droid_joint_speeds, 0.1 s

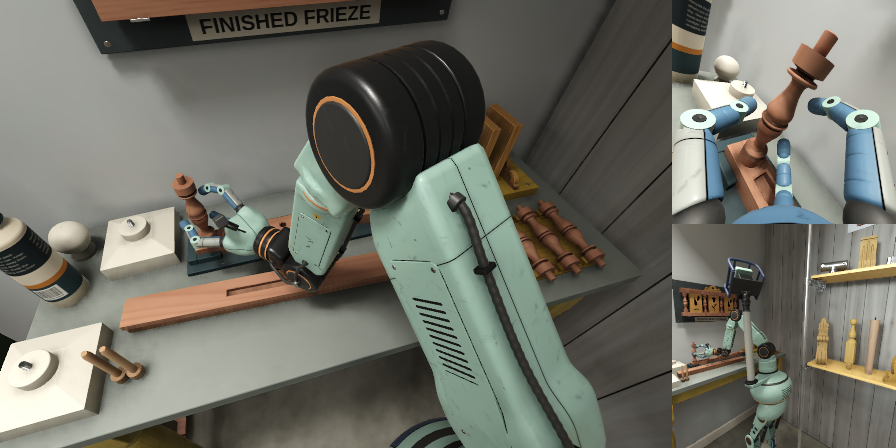R joints -21 34 126 156 75 -86, 534 315 103, 72 69 0, 69 -72 1, 64, tips 0 -43 146, 34 19 146, -33 19 147. Torso joints 312. Base. Head -17 49. Camera 44 188 560, 63 -19 -75, -29 -96 0

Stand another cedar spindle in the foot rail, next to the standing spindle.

[0.00, 0.00, 0.00, 0.00, 0.00, 0.00, 0.54, 0.000, 0.000, 0.000, 0.000, 0.000, 0.000, 0.000, 0.000, 0.000, 0.000, 0.000, 0.000, 0.00, 0.00, 0.00]
